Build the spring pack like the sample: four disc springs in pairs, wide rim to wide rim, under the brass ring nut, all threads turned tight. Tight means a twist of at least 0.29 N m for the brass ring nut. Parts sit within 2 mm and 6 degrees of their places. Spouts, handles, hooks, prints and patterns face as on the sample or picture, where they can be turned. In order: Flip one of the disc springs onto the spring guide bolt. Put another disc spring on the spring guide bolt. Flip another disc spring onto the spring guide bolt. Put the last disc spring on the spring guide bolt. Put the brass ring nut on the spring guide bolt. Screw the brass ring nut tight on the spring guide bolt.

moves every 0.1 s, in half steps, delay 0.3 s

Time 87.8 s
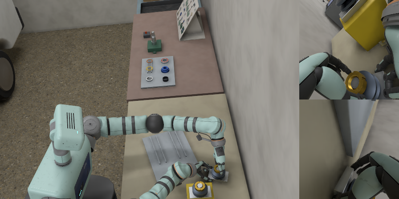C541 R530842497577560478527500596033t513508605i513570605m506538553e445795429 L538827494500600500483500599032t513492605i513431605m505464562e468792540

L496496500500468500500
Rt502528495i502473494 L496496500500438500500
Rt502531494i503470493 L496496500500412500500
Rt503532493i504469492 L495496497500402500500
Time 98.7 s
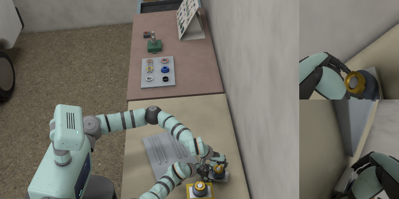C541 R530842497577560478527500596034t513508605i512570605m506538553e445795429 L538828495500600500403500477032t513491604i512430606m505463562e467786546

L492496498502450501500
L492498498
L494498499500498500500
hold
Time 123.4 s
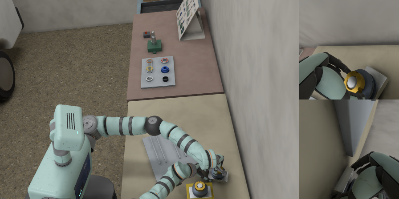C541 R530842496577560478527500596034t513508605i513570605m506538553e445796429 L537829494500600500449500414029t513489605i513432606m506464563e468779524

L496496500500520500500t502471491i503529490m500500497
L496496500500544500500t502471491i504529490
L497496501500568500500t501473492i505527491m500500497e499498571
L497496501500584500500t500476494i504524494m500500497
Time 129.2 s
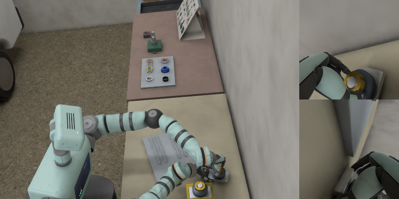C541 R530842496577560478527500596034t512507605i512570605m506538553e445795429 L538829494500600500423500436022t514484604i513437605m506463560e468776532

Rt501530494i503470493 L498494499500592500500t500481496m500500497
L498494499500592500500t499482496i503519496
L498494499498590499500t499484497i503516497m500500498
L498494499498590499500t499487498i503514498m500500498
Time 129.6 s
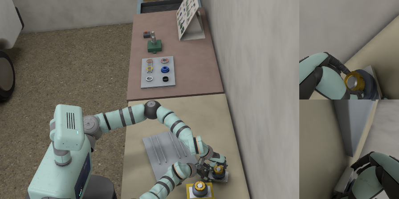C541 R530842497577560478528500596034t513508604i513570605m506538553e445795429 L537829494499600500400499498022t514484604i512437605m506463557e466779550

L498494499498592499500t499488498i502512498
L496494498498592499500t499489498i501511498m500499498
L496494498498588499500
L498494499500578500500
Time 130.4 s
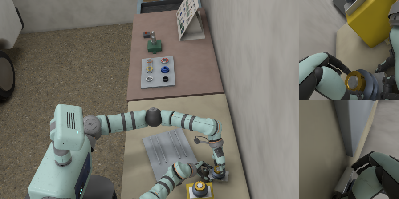C541 R530842497577560478527500596034t512508604i513570605m506538553e445796429 L538829495500600500468500595023t513485604i513437605m506462553e467790548

L492494498503502499500
L493496501t499488498i501511498
Lt499490498i501510498
Lt499491498i501509498
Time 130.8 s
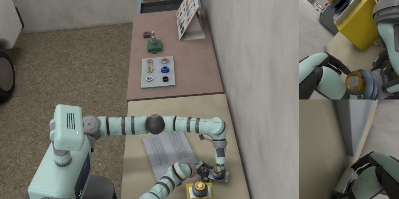C541 R530842496577560478528500596034t512508604i513570605m506538553e445796429 L538829494499600499495501600023t513485604i513437606m506462553e469787534

L492494498500496500500t499494499i501506499
L494494499500488500500t500498500i500502500
L493494501500472500500t500500501i500499500
L493494501501440498500t500501500i499499500e488510594
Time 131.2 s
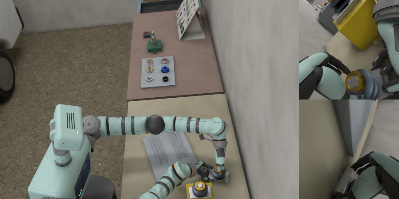C541 R530842496577560478528500596034t512508604i512570605m506538553e445796429 L538829494500600500495500600023t513486604i513437605m506462553e469787533

L493496501501412498500t501501500i500498500
L492498498498400499500t501502500i500498500
L495496497498396499500t500504500i500495500m500501502
L495496496497394501500m500500505
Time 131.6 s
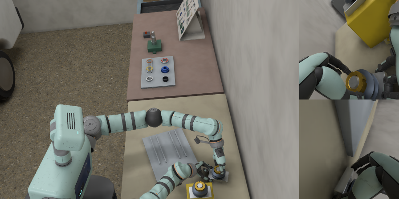C541 R530842497577560478527500596034t512508604i512570605m506538553e445796429 L538829495500600502461499592026t513487605i513435606m506462553e467789547

L497496496497394501500m500500505
L498496499500394500500m500500505
L498496499501394498500m500500505
L499496497501394498500m500501504e518482413
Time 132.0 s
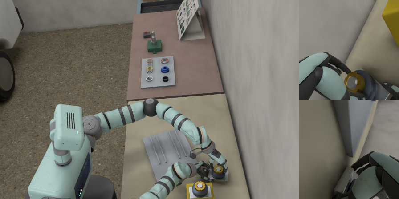C541 R530842497577560478527500596034t512508604i513570605m506538553e445796428 L537829494499600500407499537031t513491605i513430606m506463556e464782557

L497496496502394501500
Rt503530494 L496494498502394501500
L496494498502402501500
L495494497502438501500
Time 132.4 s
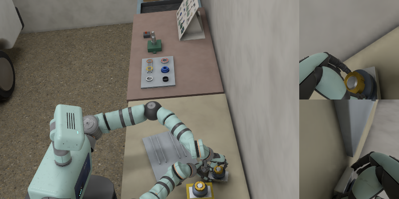C541 R530842497577560478527500596034t512508604i513570605m506538553e445796428 L538829494500600499409499458032t513491605i513430606m506463561e467776545

L492496498
L493498501500496500500
hold
hold
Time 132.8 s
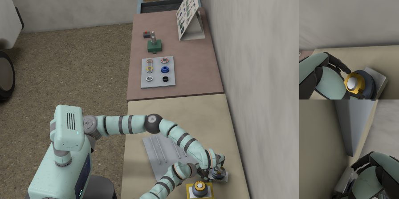C541 R530842496577560478527500596034t513508605i513570605m506538553e445796429 L538829494500600500446500416032t513491605i513430605m506464562e468776524

L496496498500502500500t500498500i500502500
L496496500t500492500i500508500
L496498500500504500500t500496500i500504500
L496498500500506500500t501483497i502516497m500500499
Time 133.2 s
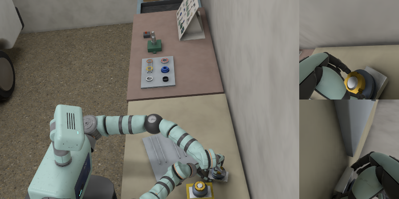C541 R530842497577560478527500596034t513508605i513570605m506538553e445796428 L538829494500600500447500415032t513491605i513430606m506464562e468776524

L496496500500510500500t500501500i500504500m500500501
L496496500500518500500t500491498i501510498m499500500
L496496500500542500500t501475494i503525493m500500498
L496496498500566500500t503461485i506537484
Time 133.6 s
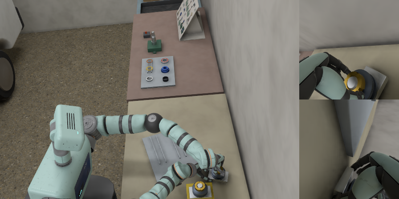C541 R530842497577560478527500596034t513508605i513570605m506538553e445796429 L538829494500600500443500418023t513485604i513437605m506464562e468776525

L496496500500582500500i505536484m500500497e496500578
L496496500500590500500t503463486m500500497
L496494500498592499500t501467488i505533487
L498496499498592499500t501472491i504529490m500500497
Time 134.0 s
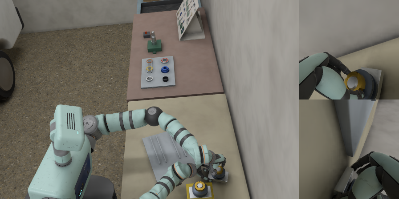C541 R530842497577560478527500596034t513508605i513570605m506538553e445796429 L538829494500600500417500445021t514484604i512438605m505464560e468776535

L498496499500592500500t500477494i502525493
L496494498500592500500t502480495i499521494m500500497
L498494499498592499500t504481496i497520495
L497494501498590499500t503483496i501519495m500500498
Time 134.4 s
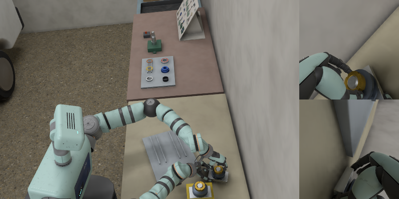C541 R530842497577560478528500596034t513507605i513570605m506538553e445796429 L538829495500600501401500512021t511484604i518438606m505464556e466778552

L497494501498590499500t501485497i502516497m500499498
L498494499499590502500t499486498i502516497
L498494499500584500500t498484497i502518496m500499499
L496494498500578500500t498482496i502520495
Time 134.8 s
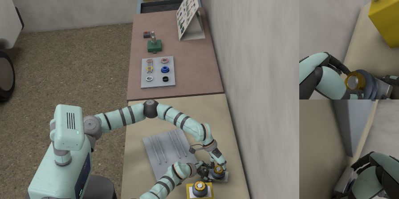C541 R530842497577560478527500596034t513508605i513570605m506538553e445796429 L537829495500600501426500567022t514484604i512437605m505464554e464785557

L495496497500558500500i503519495
L493496497500526500500t497483496
hold
Lt496481496i502521495
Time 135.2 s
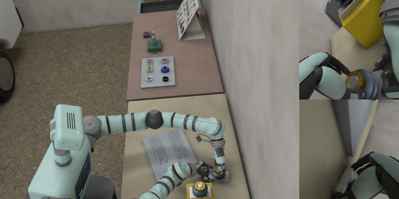C541 R530842497577560478527500596033t513508605i513570605m506538553e445796429 L538829495500600500486500599022t516484605i512437605m505462553e468789543

L491494500500502500500t496480495i502522494
Li503523494
Li503522494
Rt504540488i505461487 L492494498502498501500t498490498i502511498
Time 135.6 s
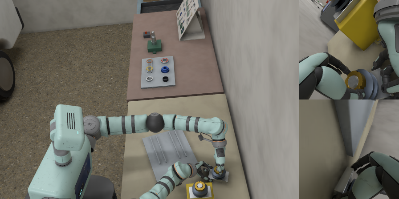C541 R530842497577560478527500596033t513508605i513570605m506538553e445796429 L538829494500600500492500600022t516484605i512437605m505462553e468788537

Rt504542486i505458485 L491494500502494501500t501500500i499500500
Rt504543486 L491494500500490500500t500501500i499499500
L492494498500488500500t500502500i499499500
L492496498500480500500t500502500i500499500
